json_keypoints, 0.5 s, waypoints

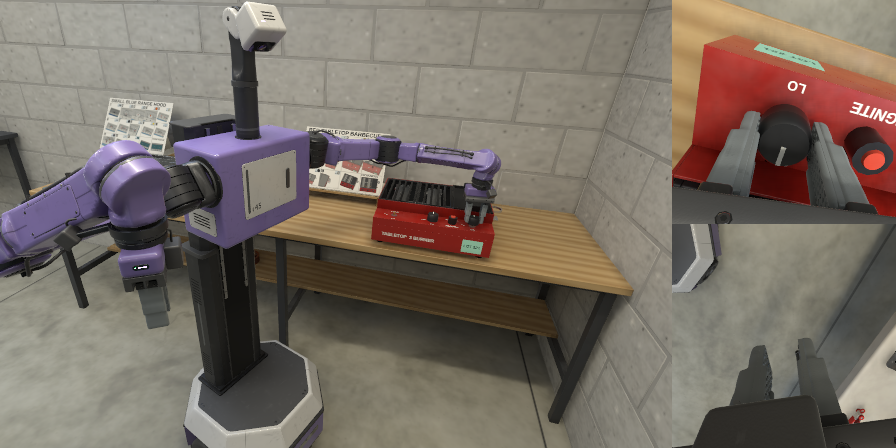R 335 -459 315, 0 0 -100, 82 -58 0, 24. L 532 608 142, 0 2 -100, -90 -43 -1, 39. Base. Camera 790 -675 682, -50 75 -43, 82 57 4
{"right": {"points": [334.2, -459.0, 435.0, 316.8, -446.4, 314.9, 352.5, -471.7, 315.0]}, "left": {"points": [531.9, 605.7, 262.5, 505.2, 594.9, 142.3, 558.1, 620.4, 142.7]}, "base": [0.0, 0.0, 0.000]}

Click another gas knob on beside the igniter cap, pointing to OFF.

{"right": {"points": [334.3, -459.1, 434.8, 316.9, -446.4, 314.8, 352.7, -471.8, 314.9]}, "left": {"points": [531.2, 605.7, 258.2, 508.7, 596.8, 138.0, 553.6, 618.5, 138.4]}, "base": [0.1, 0.0, 0.000]}
